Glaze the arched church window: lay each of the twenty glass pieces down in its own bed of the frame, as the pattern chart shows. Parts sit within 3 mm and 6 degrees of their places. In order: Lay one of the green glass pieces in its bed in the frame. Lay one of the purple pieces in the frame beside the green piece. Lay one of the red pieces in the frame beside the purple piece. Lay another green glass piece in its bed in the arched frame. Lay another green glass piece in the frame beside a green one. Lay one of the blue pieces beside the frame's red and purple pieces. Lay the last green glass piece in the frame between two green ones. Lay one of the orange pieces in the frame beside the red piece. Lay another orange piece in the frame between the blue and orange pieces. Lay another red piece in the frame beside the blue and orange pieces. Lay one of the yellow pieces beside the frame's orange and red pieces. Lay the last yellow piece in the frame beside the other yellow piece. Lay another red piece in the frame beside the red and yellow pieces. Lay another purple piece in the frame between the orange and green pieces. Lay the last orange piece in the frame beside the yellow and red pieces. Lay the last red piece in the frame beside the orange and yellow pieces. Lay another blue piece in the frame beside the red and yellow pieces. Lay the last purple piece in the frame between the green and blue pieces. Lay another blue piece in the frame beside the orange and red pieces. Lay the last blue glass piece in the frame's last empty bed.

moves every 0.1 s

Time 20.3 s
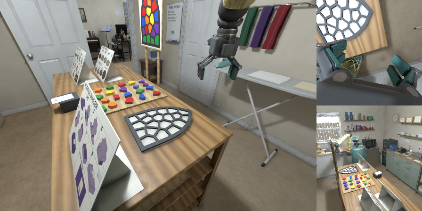C534 R557551374501600500600499500112e527460262 E501533

hold
E509501
E530502
E562505
E595507
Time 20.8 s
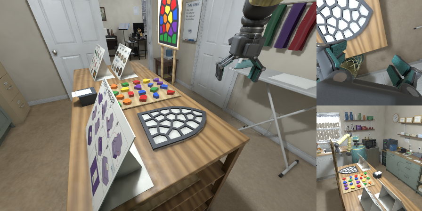C534 R580550364501600500599500484112e533460257 E510534

E622509
E639511
E646511
E640511
E622509
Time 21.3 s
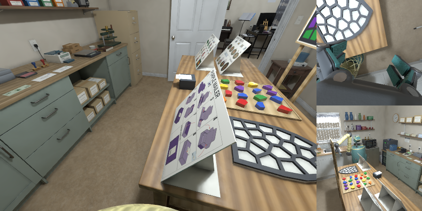C538 R653549273500600500562500421112e546459227 E553537

E594507
E558504
hold
hold
hold
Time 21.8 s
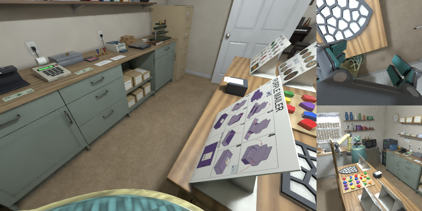C539 R660549232500600500539500408112e545458215 E568538

hold
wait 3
R500498500
R500495500e500495500
R500490500e500490500
R499486500e500485500
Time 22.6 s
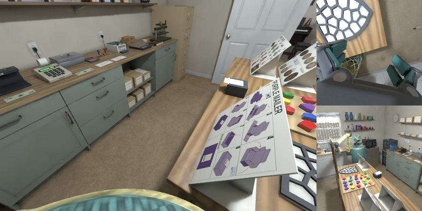C539 R660548232500600500539500408112e545459215 E568538

R499483500e500482500
R500479500e500480500
R500476501e499479500
R500474501e499479499
R500477500e500479499
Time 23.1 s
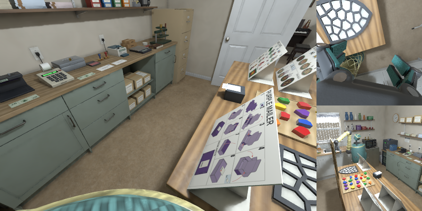C539 R660547232500600500539499408112e544459215 E568538

R500480500e500480500
R500481500e500480500
R500479500e500480500
R499480500e500480500
R499480500e500480500
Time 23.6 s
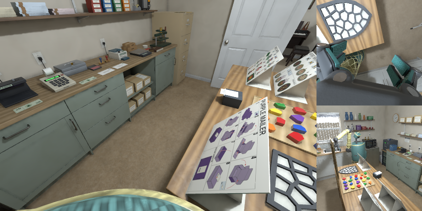C539 R660547232500600500539500408112e544459215 E568538

R500480500e500480500
R500479500e500480500
R500480501e500480500
R500481501e500480500
R500480500e500480500
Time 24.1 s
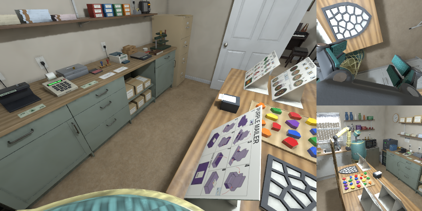C539 R660547232500600500539499408112e544459215 E568538

R500480500e500480500
R499481500e500480500
R499480500e500480500
R500480500e500480500
R500480500e500480500
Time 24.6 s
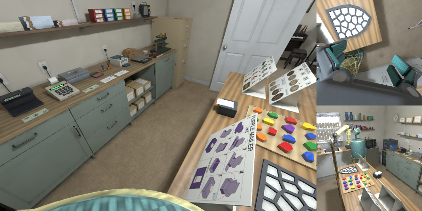C539 R660547232500600500539500408112e544459215 E568538

R500480500e500480500
R500480500e500480500
R500479501e500480500
R499479501e500480500
R499480500e500480500
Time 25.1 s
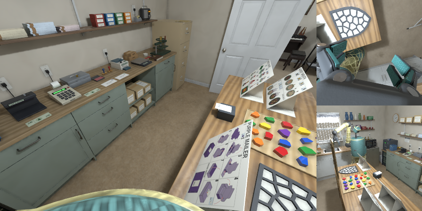C539 R660547232500600500539500408112e544459215 E568538

R500481500e500480500
R500480500e500480500
R500481500e500480500
R500484500e501480501
R500488500e502483501
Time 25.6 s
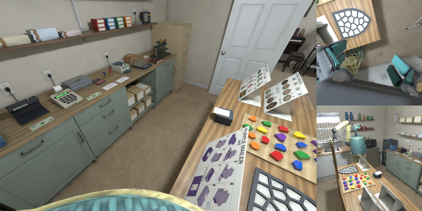C539 R660548232500600500539500408112e544459215 E568538

R500492500e501489501
hold
hold
hold
hold
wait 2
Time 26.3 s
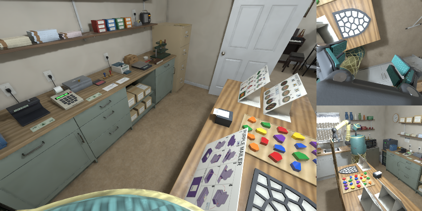C539 R660549232500600500539500408112e545458215 E568538

E487500
E461498
E428495
E396493
E372492
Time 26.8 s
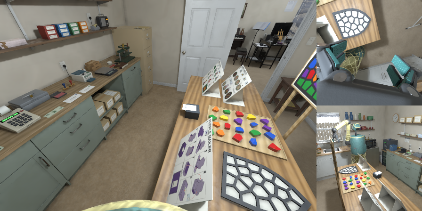C537 R650549282500600500566500425112e546459230 E549537

E357491
E354491
E363491
E383492
E413494
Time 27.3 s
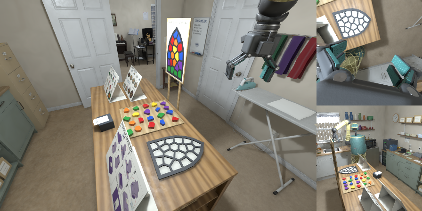C535 R573550367500600500599500489112e531460259 E507534

E448496
hold
hold
hold
hold
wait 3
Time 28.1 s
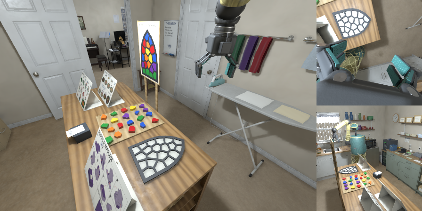C534 R554551375500600500600500502112e527460262 E500533

Re506498499
Re511497498
hold
hold
hold
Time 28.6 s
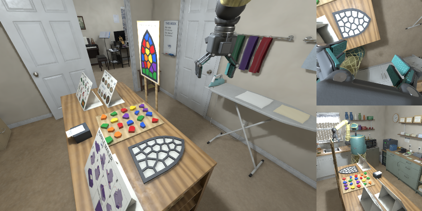C534 R554551375500600500600500502112e529459262 E500533

R498499500
B500500502
B500500505
B500500509
B500500514
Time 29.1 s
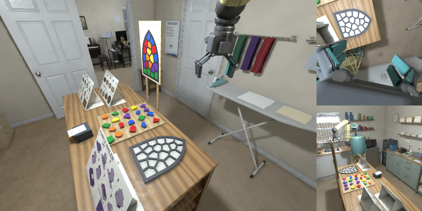C534 R554550375500600500600500502112e529459262 E500533

B500500519
B500500523
R499500500e490503502 B500500527
B500500531
B500500535
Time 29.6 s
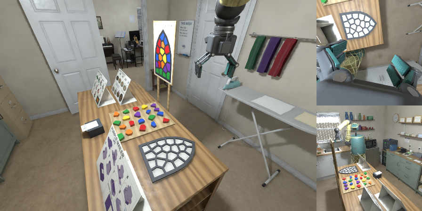C534 R554550375500600500600500502112e527460262 E500533

B500500539
R500500500 B500500543
B500500547
B500500551
R498500500 B500500554
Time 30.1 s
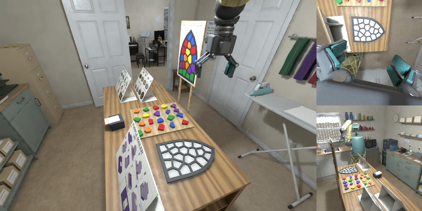C534 R554550375500600500600500502112e527460262 E500533

B500500557
B500500560
B500500564
B500500567
B500500570
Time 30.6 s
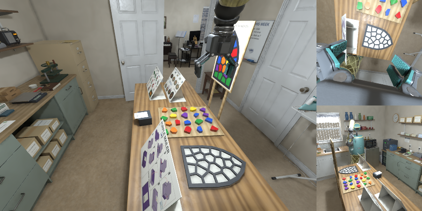C534 R554551375500600500600500502112e527460262 E500533

B500500572
B500500573
B500500576
R499499500 B500500579
B500500580
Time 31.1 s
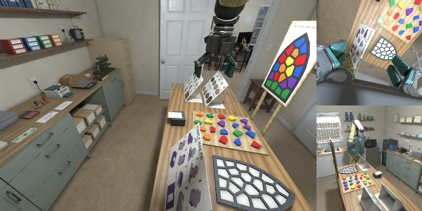C534 R554550375500600500600500502112e527460262 E500533

B500500581
R499500499 B500500582
B500500584
B500500585
B500500585
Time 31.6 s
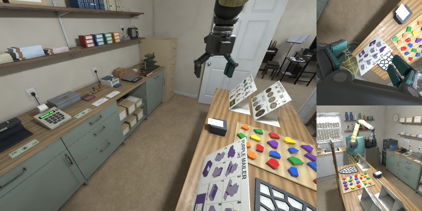C534 R553550375501600500600499502112e526460262 E500533

B500500586
B500500586
B500500586
B500500586
B500500586
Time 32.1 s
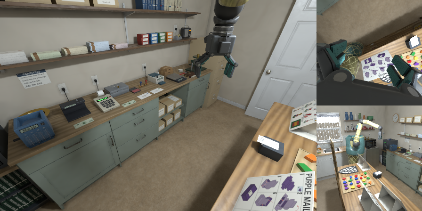C534 R553550375500600500600500502112e526460262 E500533

B500500584
B500500584
B500500583
B500500582
B500500580
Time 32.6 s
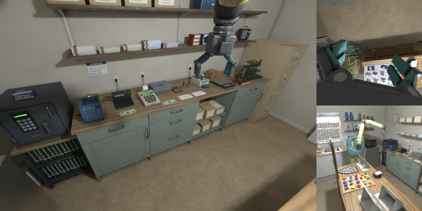C534 R553550375501600500600499502112e527460262 E500533

B500500578
B500500576
B500500574
B500500572
B500500570
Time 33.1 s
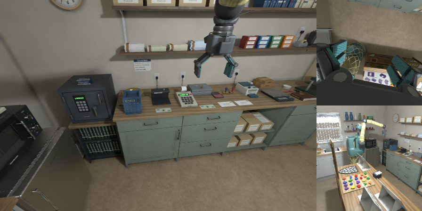C534 R553550375501600500600499502112e526460262 E500533

B500500566
B500500564
R501500499 B500500560
B500500557
B500500554
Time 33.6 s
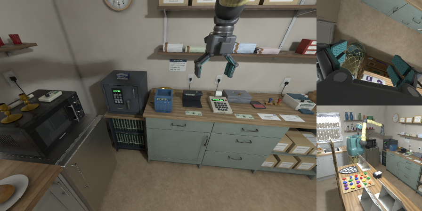C534 R554551375501600500600499502112e527460262 E500533

B500500550
B500500546
B500500543
B500500539
B500500535
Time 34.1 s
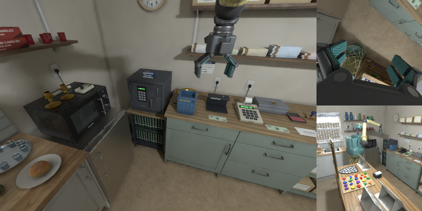C534 R554551375501600500600499502112e527460262 E500533

B500500531
R501499500 B500500527
B500500523
R501500499 B500500519
Re511497498 B500500514
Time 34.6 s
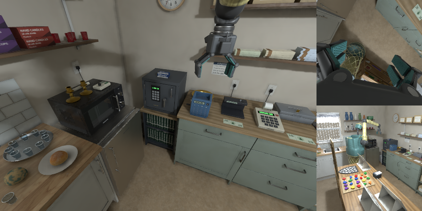C534 R554550375501600500600499502112e527460262 E500533

B500500509
B500500505
B501500501
B503500495
B506500488
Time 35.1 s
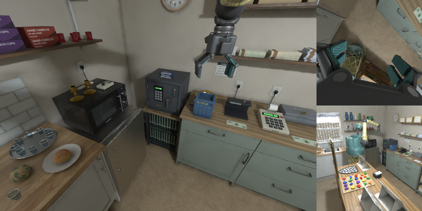C534 R554550375501600500600499502112e530459262 E500533

B510500481
B514500475
R502501501e489503502 B517500469
B521499463
R499500500 B524499456
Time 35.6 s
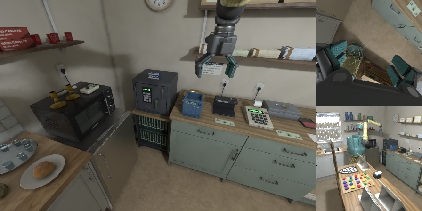C534 R555551375501600500600499502112e527460262 E500533

B527499453
B531499447
R501500500 B533498442
B535498437
B538498434
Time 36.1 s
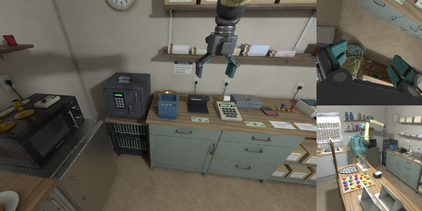C534 R555550375501600500600499502112e527460262 E500533

B540497430
B542497426
R501500500 B544497425
B545497422
B546496419
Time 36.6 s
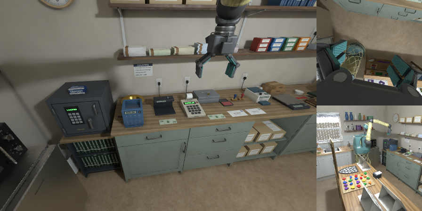C534 R555550375501600500600499502112e527460262 E500533

R501500500 B547496418
B548496419
B547496419
B547496418
B547496418
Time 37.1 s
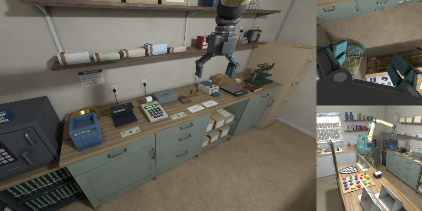C534 R555550375500600500600500502112e527460262 E500533

B547496419
B546496421
B544496423
B543496426
B541497429
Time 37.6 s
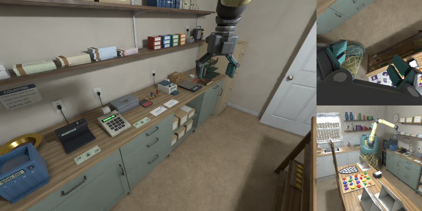C534 R555550375500600500600500502112e527460262 E500533

B539497433
B537497436
B534497440
B531498446
R499499498 B529498451
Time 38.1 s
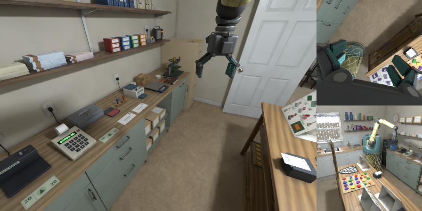C534 R555551375500600500600500502112e527460262 E500533

B526498455
R499500500 B523498462
B520499468
B516499474
R498499499 B513499478
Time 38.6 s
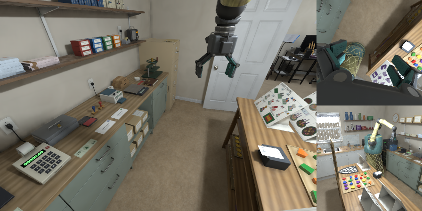C534 R555551375500600500600500502112e527460262 E500533

R498499499 B509499484
R498499500e511497498 B505499490
hold
B504499495
B509499491
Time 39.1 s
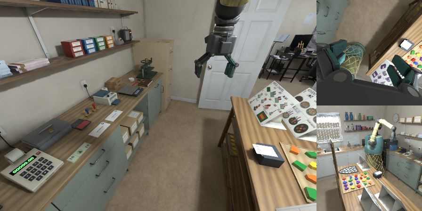C534 R554550375500600500600500502112e529459262 E500533

B515499489
B521499487
B528499484
B534499482
B539499479
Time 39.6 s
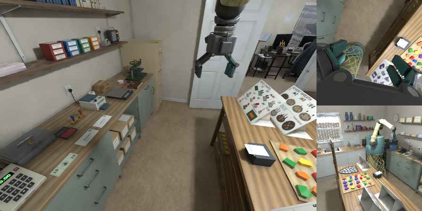C534 R554550375500600500600500502112e530459262 E500533

R500501501e488503502 B544499476
B549499472
R500501501 B553499468
B557499464
B560498461
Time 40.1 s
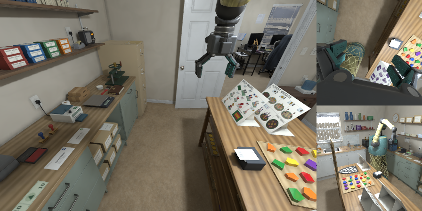C534 R555551375501600500600499502112e527460262 E500533

B563498458
B565498457
B568498454
B568498453
B569498452
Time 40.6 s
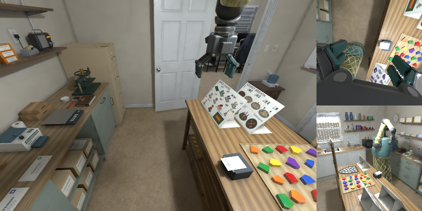C534 R555551375501600500600499502112e527460262 E500533

B569498451
B569498450
B567498451
B565498452
R501499498 B563498453
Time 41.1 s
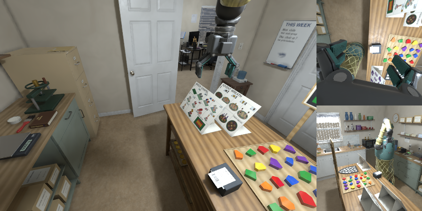C534 R555551375500600500600500502112e527460262 E500533

B560498455
B557498458
B553498461
B549498464
B544499468
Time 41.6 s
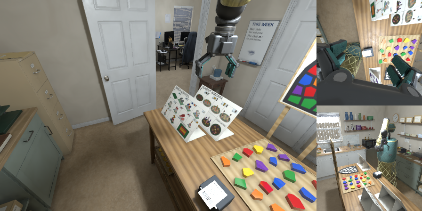C534 R555551375500600500600500502112e527460262 E500533

R499499499 B539499472
B534499475
B528499480
B522499484
R499499498e511497498 B516499489
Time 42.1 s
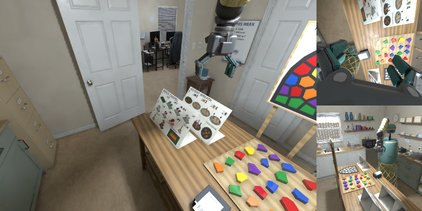C534 R554551375500600500600500502112e527460262 E500533

B510500494
B504500497
B500500491
B499500479
R501499498e488503502 B499500467
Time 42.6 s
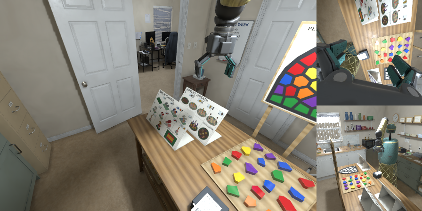C534 R554550375501600500600499502112e530459262 E500533

B500500456
R501501500 B500500446
R501500500 B500500439
B500500432
B499500427
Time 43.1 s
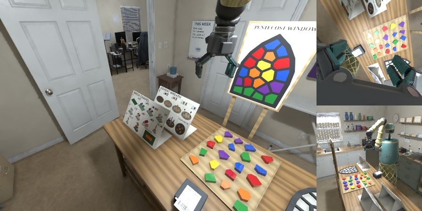C534 R555551375501600500600499502112e527460262 E500533

B499500424
R500500499 B500499425
B500500427
B500500431
R499499500 B500500437
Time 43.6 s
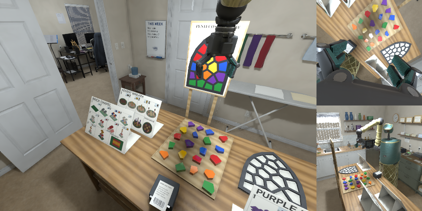C534 R555551375500600500600500502112e527460262 E500533

B500500446
B500499455
R498500500 B500499466
R498500500 B499499478
R498500500 B499499490
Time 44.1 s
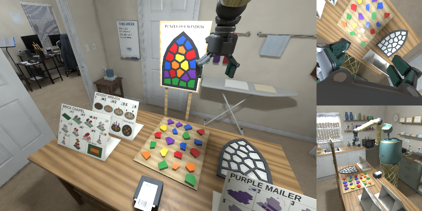C534 R555551375500600500600500502112e527460262 E500533

R497500500e511497498
hold
R500500501
hold
hold
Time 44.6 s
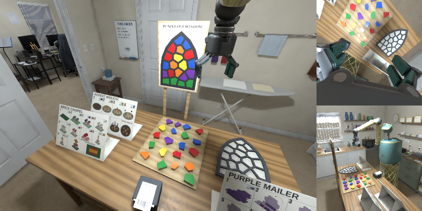C534 R554551375500600500600500502112e530459262 E500533

B500500500
R500501500
R501506501499500499500
R501512502498500498500e503501508
R500519504498500497500e506502511
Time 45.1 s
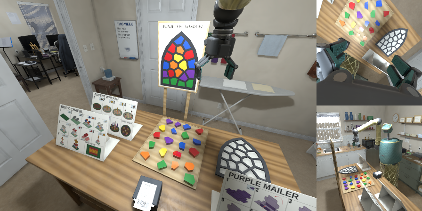C534 R554553376502600499600498502112e530460264 E500533

R501525505497500495500e506503515
R501530505496500494500e507505519
R501536505496500494500e509506523
R500541506496500493500e509507526
R500546506496499493500e510509529
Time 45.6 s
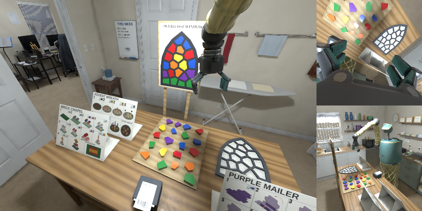C534 R555571379513599491599487502112e534462275 E500533

R499550506497497493500e512511531
R496553505497496493500e513512533
R494554505498496493500e514514535
R492556504499495494500e514517535
R489558503500494495500e515519536
